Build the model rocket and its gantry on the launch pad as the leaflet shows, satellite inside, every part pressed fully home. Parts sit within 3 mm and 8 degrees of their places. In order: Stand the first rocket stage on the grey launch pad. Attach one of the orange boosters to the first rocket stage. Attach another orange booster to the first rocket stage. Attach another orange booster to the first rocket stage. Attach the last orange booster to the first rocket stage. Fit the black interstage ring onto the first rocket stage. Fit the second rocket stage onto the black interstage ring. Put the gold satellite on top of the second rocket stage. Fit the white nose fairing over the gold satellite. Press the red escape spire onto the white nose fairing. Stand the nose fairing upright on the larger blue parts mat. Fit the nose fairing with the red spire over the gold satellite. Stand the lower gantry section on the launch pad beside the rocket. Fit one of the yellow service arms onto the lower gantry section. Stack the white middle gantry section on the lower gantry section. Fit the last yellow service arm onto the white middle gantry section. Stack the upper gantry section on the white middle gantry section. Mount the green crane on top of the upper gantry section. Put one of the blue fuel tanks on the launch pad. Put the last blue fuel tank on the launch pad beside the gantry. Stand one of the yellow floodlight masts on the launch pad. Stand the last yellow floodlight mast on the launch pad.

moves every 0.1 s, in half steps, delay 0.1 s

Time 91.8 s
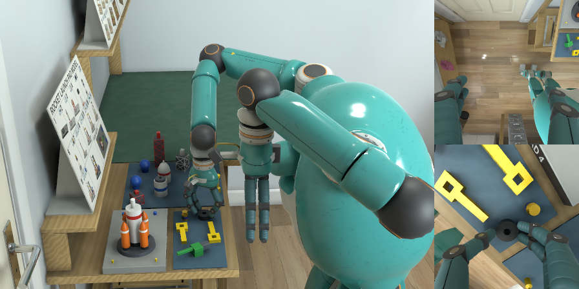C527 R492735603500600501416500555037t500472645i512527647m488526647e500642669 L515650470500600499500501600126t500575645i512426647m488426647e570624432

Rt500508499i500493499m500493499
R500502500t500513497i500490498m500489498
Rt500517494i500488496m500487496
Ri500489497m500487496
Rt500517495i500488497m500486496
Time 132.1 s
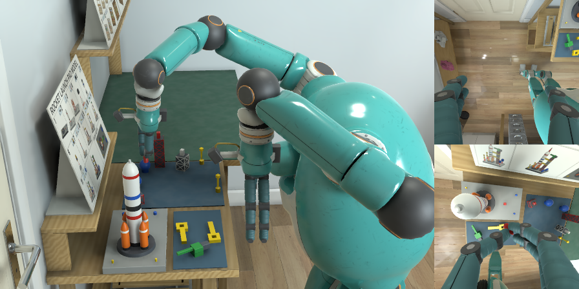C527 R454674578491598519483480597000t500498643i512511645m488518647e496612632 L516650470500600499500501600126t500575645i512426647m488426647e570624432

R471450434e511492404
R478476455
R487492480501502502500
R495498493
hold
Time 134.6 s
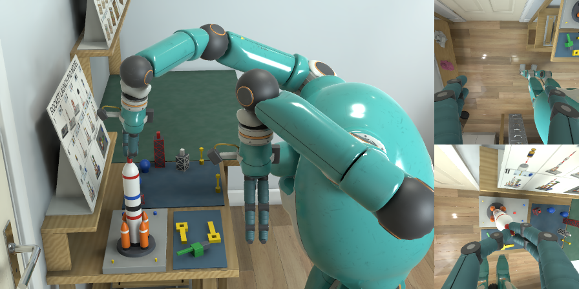C527 R448668562487597520486478597000t500499642i512511646m488518647e496612613 L515650470501600499501501600126t500575645i512426647m488426647e570624432

hold
R501496502500500500500i500493497
R500502500i500495497
Ri500495498
R500502500
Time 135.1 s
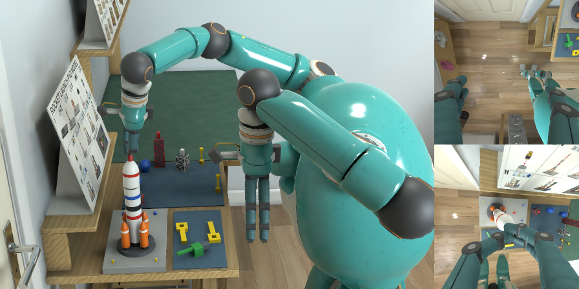C527 R448666562487597520486478597000t500502641i512503642m488518647e497611613 L516650470500600499500501600126t500575645i512426647m488426647e570624432

R500502500
hold
R500502500
R500502500
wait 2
R500490500
R500480500
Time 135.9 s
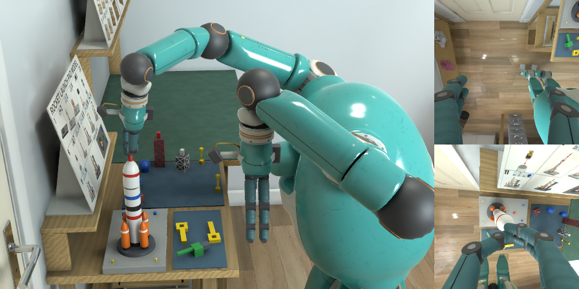C527 R448666562487597520486478597000t500502641i512504642m488518647e497612613 L516650470500600499500501600126t500575645i512426647m488426647e570624432

hold
hold
hold
hold
hold
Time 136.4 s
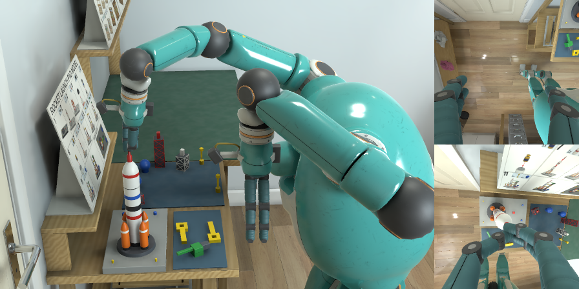C527 R448664562487597520486478597000t500502640i512503642m488518647e497611613 L516650470500600499500501600126t500575645i512426647m488426647e570624432

hold
hold
R501498502
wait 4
R501502502
R501506502
R500510500
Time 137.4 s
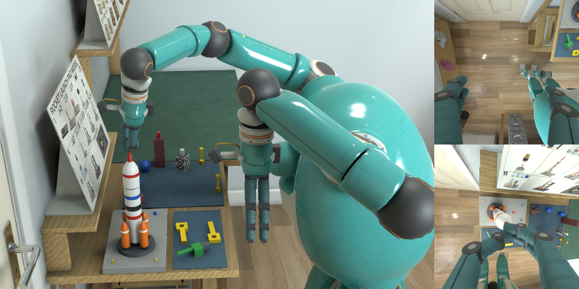C527 R448664563487597520486478597000t500502640i512503642m488518647e497611613 L516650470500600499500501600126t500575645i512426647m488426647e570624432

R500512500
R500514500
R500510500
hold
hold
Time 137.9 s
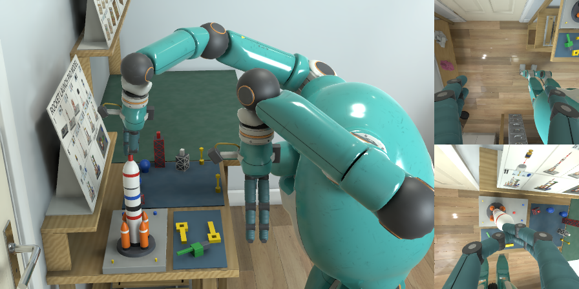C527 R448667563486597520486478597000t500503640i512501641m488518647e496612614 L515650470500600499500501600126t500575645i512426647m488426647e570624432

R500508500
R500516500e501500502
R500524500
R500524500i500497498
R501522502i500495497
R499508503m500499500
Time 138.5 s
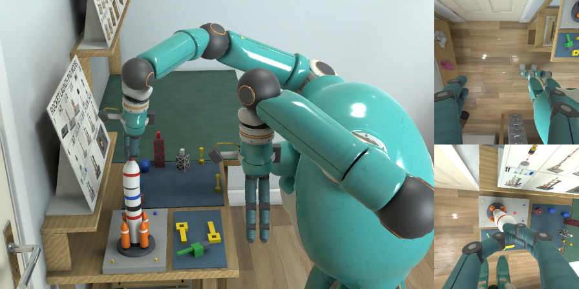C527 R448670562486597520486478597000t500503639i512501641m488519647e496612614 L516650470500600499500501600126t500575645i512426647m488426647e570624432

R498482501i500495497m500498499
R500464500498500501500m500497499
R500468500i500494497
R500488500i500493496m500499500
hold
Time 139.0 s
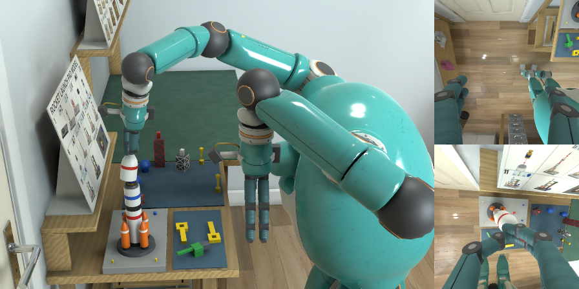C527 R448666563486597519486479597000t500503640i512501641m488519647e497611614 L516650470500600499500501600126t500575645i512426647m488426647e570624432

hold
hold
hold
R500488500i500493496
R500480500
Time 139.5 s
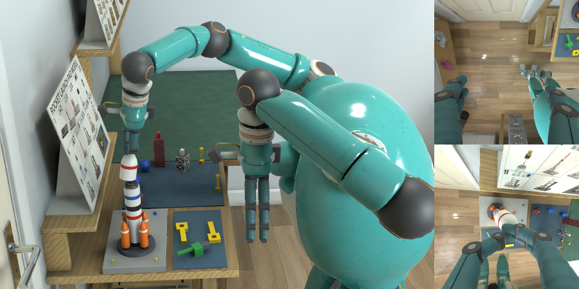C527 R448666563486597519486479597000t500503640i512500641m488519647e497611614 L516650470500600499500501600126t500575645i512426647m488426647e570624432

R500484500
R500496500
R500502500
hold
hold
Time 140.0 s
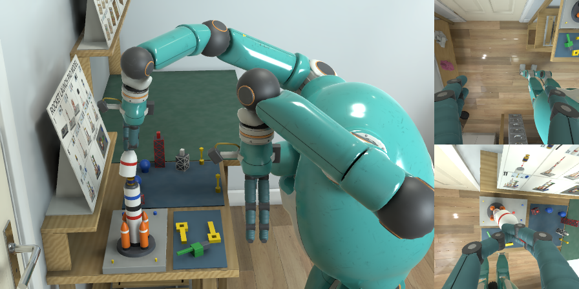C527 R448663563486597519486479597000t500503640i512500640m488519647e497610614 L516650470500600499500501600126t500575645i512426647m488426647e570624432

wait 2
R499502498501500497500
R499506498
R502512499
R503514501
R500514500
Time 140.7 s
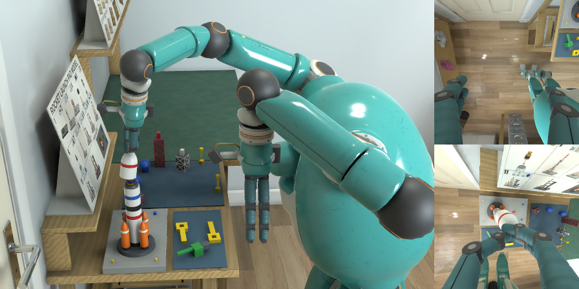C527 R448665562487597520486478597000t500503640i512500640m488519647e497611613 L515650470500600499500501600126t500575645i512426647m488426647e570624432

hold
R500504500
hold
hold
hold
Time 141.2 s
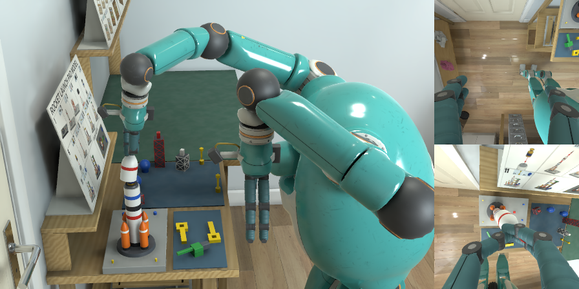C527 R448667563487597520486478597000t500503640i512500640m488519647e497612614 L516650470500600499500501600126t500575645i512426647m488426647e570624432

R500506500
R500516500
R500526500
R498530501
R500522500
R502512499m500497499
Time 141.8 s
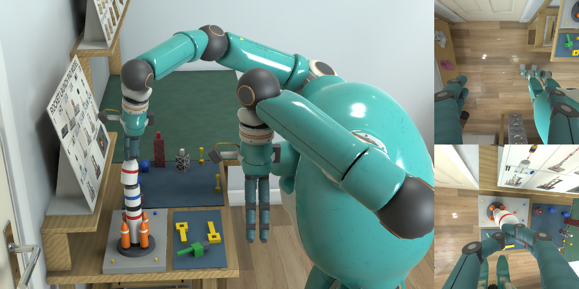C527 R448670563487597520486478597000t500503640i512500640m488521647e496613614 L516650470500600499500501600126t500575645i512426647m488426647e570624432

R499488498m499493498e506488498
R499464498i501494496m499491498
R499464498m499493498
Ri500495497m499494498
Rm499495498
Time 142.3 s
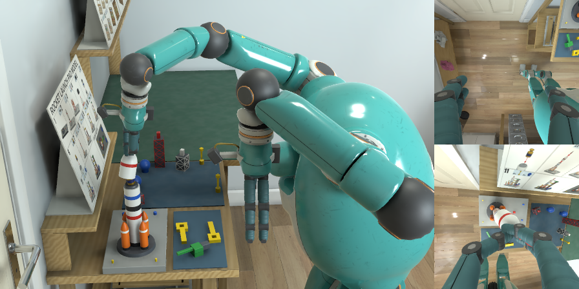C527 R448666563487597520486478597000t500502640i512499640m488521647e497611613 L515650470500600499500501600126t500575645i512426647m488426647e570624432

Rm499495499
Rm499495499
Rm499495499
Rm499495499
R500494500m499495498
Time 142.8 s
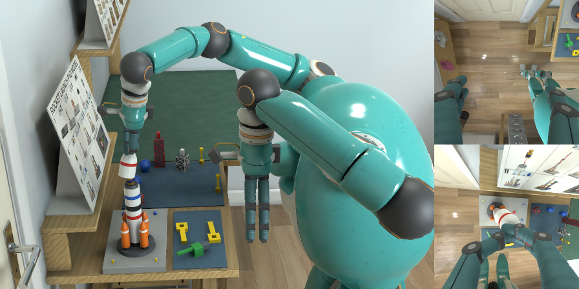C527 R448666563487597520486478597000t500503640i512500640m488519647e497611613 L516650470500600499500501600126t500575645i512426647m488426647e570624432

R500482500m499496499
R500482500
hold
hold
hold
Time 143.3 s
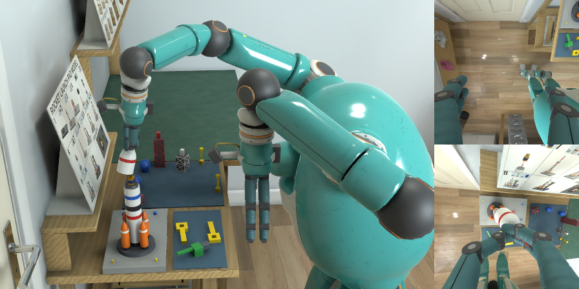C527 R448663563487597520486478597000t500503640i512500640m488518647e497610613 L516650470500600499500501600126t500575645i512426647m488426647e570624432

R497504499501500502500
R497506499
R498508501
R498510501
R498516501
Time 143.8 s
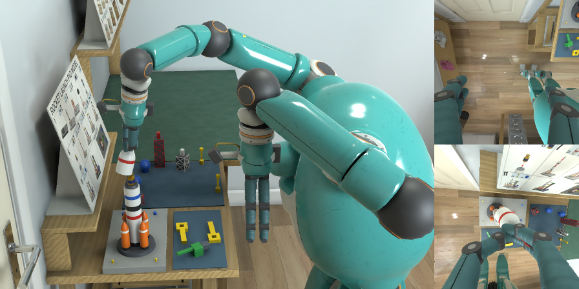C527 R448664563486597520486478597000t500503640i512500641m488518647e497610613 L516650470500600499500501600126t500575645i512426647m488426647e570624432

R499522498
hold
hold
Ri500496498m500496499
R496514500i500497498m500495499
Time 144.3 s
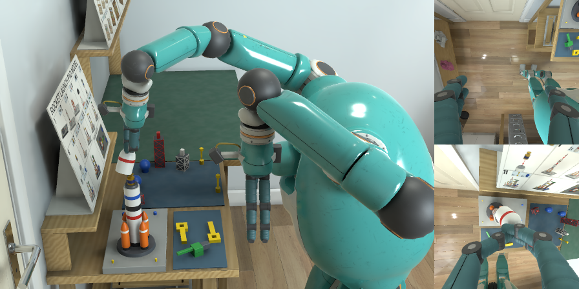C527 R448665563487597521486477596000t500503640i512500640m488521647e497611613 L516650470500600499500501600126t500575645i512426647m488426647e570624432

Rm500493499
Rm500492499
Ri500498499m500493499
hold
R497508499
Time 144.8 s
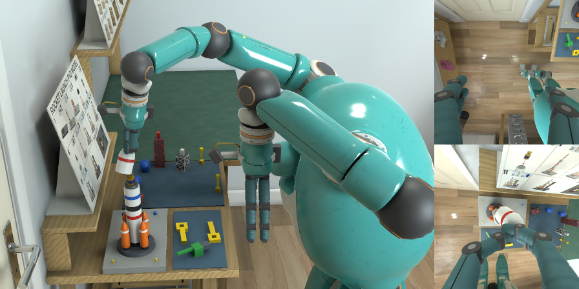C527 R448666563486597521486477596000t500503640i512500641m488522647e497611613 L516650470500600499500501600126t500575645i512426647m488426647e570624432

R497496499
R497484499
hold
hold
hold
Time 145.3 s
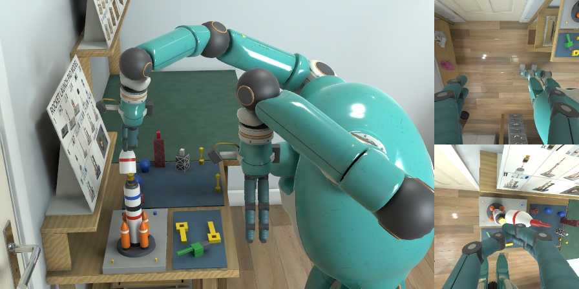C527 R448663562487597520486478597000t500503640i512501641m488516646e497610613 L515650470500600499500501600126t500575645i512426647m488426647e570624432

hold
hold
hold
hold
hold
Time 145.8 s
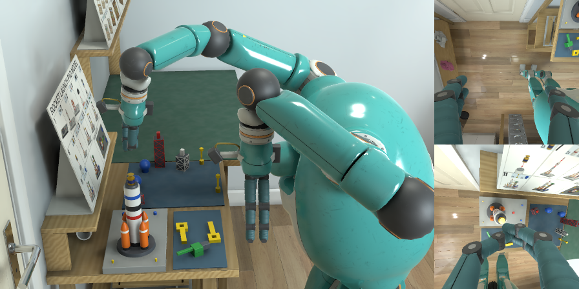C527 R448663563487597520486478597000t500503640i512501641m488515646e497610613 L516650470500600499500501600126t500575645i512426647m488426647e570624432

hold
hold
hold
hold
hold
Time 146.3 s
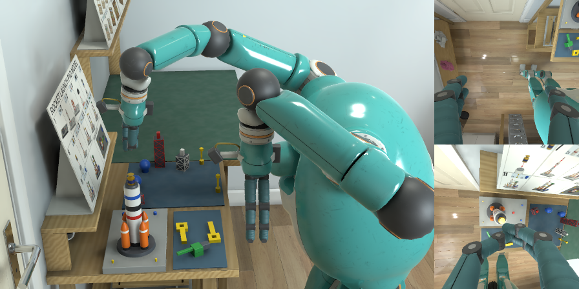C527 R448663563487597520486478597000t500503640i512501641m488515646e497610613 L516650470500600499500501600126t500575645i512426647m488426647e570624432

R501502497
R501504497
R501508497
R500512500
R500514500
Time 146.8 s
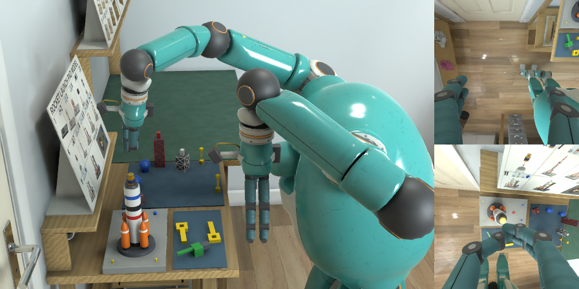C527 R448665562487597520486478597000t500503640i512501641m488515646e497611613 L516650470500600499500501600126t500575645i512426647m488426647e570624432

R500514500
hold
hold
hold
R500508500
R500518500
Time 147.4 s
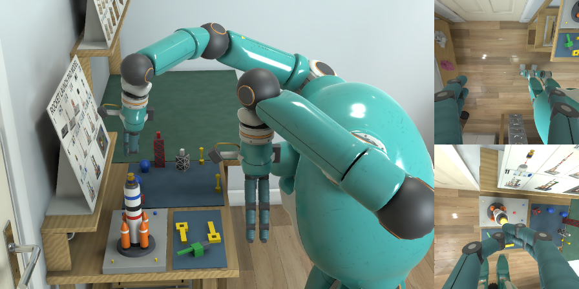C527 R448667562487597520486478597000t500503640i512501641m488515646e497612613 L516650470500600499500501600126t500575645i512426647m488426647e570624432

R498528501
R498530501
R500520500
R502504499
R500476500e509484496
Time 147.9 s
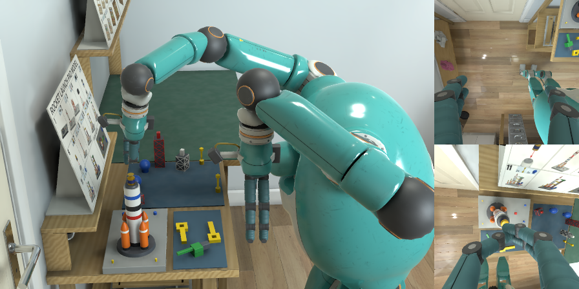C527 R448673562487597520486478597000t500503640i512501641m488515646e495614614 L515650470500600499500501600126t500575645i512426647m488426647e570624432

R500454500
R502464499
R502490499
hold
hold
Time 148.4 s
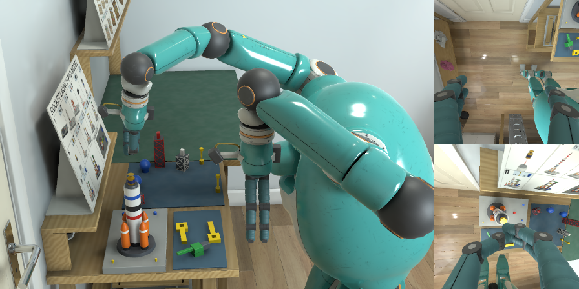C527 R448666562487597520486478597000t500503640i512501641m488515646e497611613 L516650470500600499500501600126t500575645i512426647m488426647e570624432

R500488500
R500480500
R500486500
R500498500
hold
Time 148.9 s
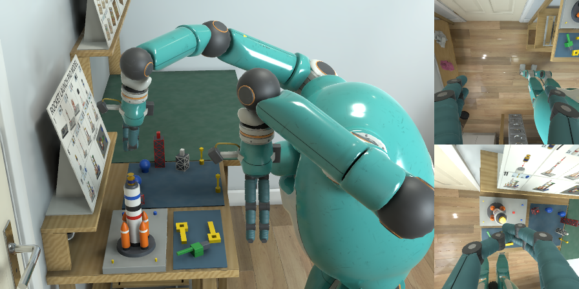C527 R448663562487597520486478597000t500503640i512501641m488515646e498610613 L516650470500600499500501600126t500575645i512426647m488426647e570624432

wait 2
R501502502
R500504504
R499508503
R500510500
R500512500
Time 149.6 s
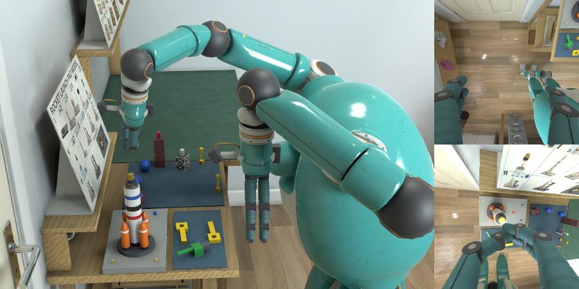C527 R448664563487597520486478597000t500503640i512501641m488515646e497610613 L516650470500600499500501600126t500575645i512426647m488426647e570624432

R500514500
hold
hold
hold
R500508500
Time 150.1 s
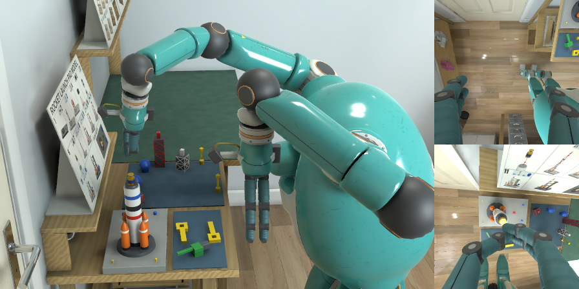C527 R448667563487597520486478597000t500503640i512501641m488515646e497611614 L516650470500600499500501600126t500575645i512426647m488426647e570624432

R500516500
R498526501
R498530501
R500522500
R502504499
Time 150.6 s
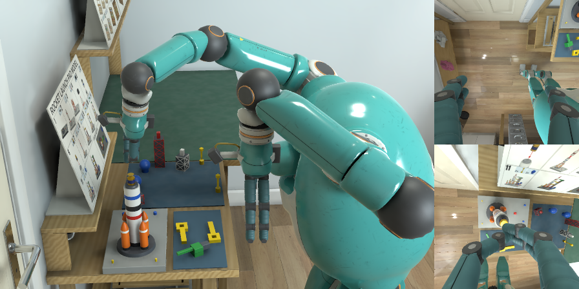C527 R448673563487597520486478597000t500503640i512501641m488515646e496614614 L515650470500600499500501600126t500575645i512426647m488426647e570624432

R500474500
R500454500
R502464499
hold
R500500500
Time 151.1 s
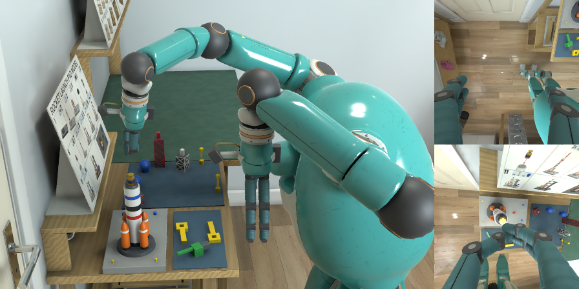C527 R448666563487597520486478597000t500503640i512501641m488515646e497612614 L516650470500600499500501600126t500575645i512426647m488426647e570624432

hold
R500498500
R500488500
R500480500
hold
hold
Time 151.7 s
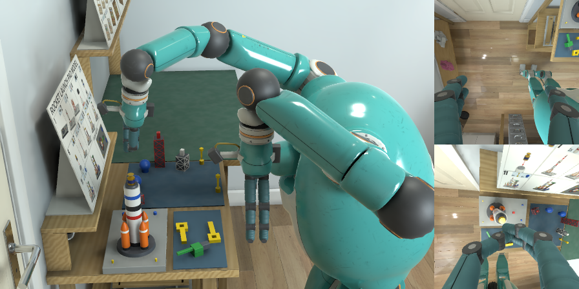C527 R448664563487597520486478597000t500503640i512501641m488515646e497611613 L516650470500600499500501600126t500575645i512426647m488426647e570624432

hold
R508516523500494500500t500477506i500518506m500504501e499492533
R517532545501484502500t500472506i500526506m500512501e500488570
R526544565498464505500t500467505i500529505m500517500
R530550574500446509500t500475502i500523502m500514500
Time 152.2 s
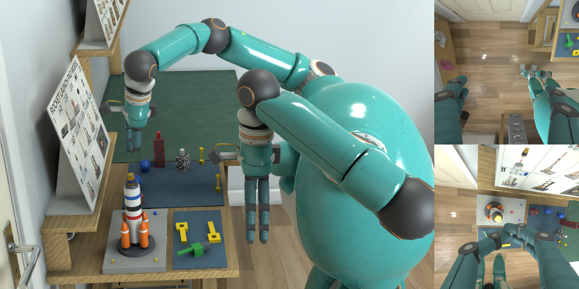C527 R450667567485597520481478596008t500490643i512510645m488519647e497609620 L515650470500600499500501600126t500575645i512426647m488426647e570624432

R534558583498432510500t500486500
R536560587496424511500t500494500
R537562591494420511500t500499500i500502500e541528650
R537562591493420509500e556534644
R538562593492420508500
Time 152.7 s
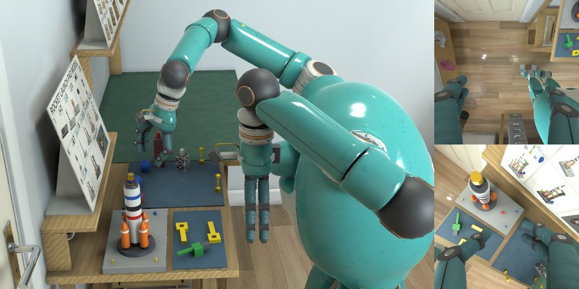C527 R458682589468595501430476568050t500466645i512533647m488532647e502613658 L515650470500600499500501600126t500575645i512426647m488426647e570624432

R535562592491420508500
R530556585490426507500
R528552579491434504500
R525548572493438503500
R523546568492438501500
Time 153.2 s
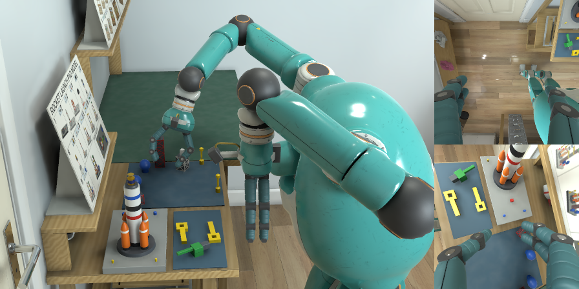C527 R467698612472591470404474510049t500466645i512533647m488532647e523626690 L516650470500600499500501600126t500575645i512426647m488426647e570624432

R520546567492440501500
R521548569491442500500e536540528
R526556576493438499500e528554525
R529562577493444499500e518546516
R521558558496466500500e514532512
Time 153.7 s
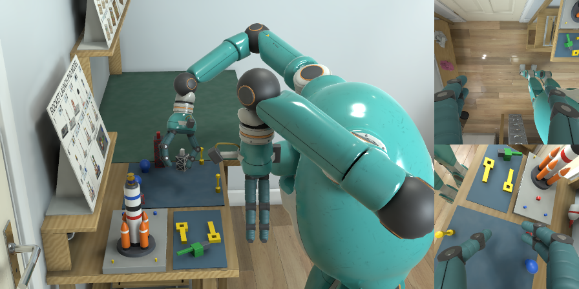C527 R474711630494588453413473460049t500466645i512533647m488532647e535636700 L516650470500600499500501600126t500575645i512426647m488426647e570624432

R513544536500486500500e507518506
R507526517e501508502
hold
R500500500500500500500
hold
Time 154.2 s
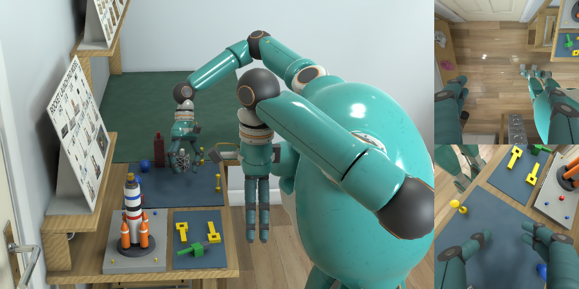C527 R477720639502587451420472447049t500466645i512533647m488532647e537641701 L516650470500600499500501600126t500575645i512426647m488426647e570624432

hold
Rt500513500i500492500m500492500
Rt500523498
Rt500531489
Rt500534480
Rt500531476
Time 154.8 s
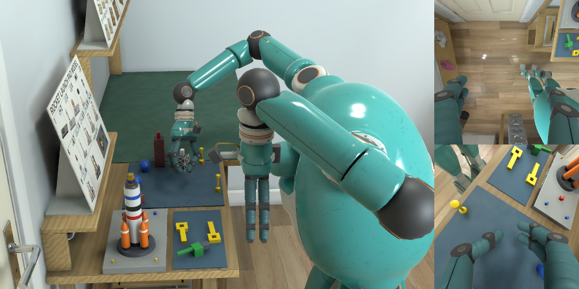C527 R477720639502587450420472447016t500492640i512526647m488525647e537641701 L516650470500600499500501600126t500575645i512426647m488426647e570624432

Rt500524479i500499500
Rt500519483
Rt500514487
Rt500507488
Rt500503493
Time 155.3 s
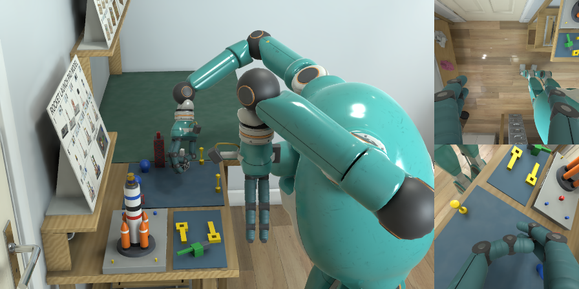C527 R477720639502587450420472447000t500526611i512525647m488525647e537641701 L516650470500600499500501600126t500575645i512426647m488426647e570624432

Rt500500494
Rt500499495
Ri500492500m500490500
Ri500490500m500478493
Rm500478492
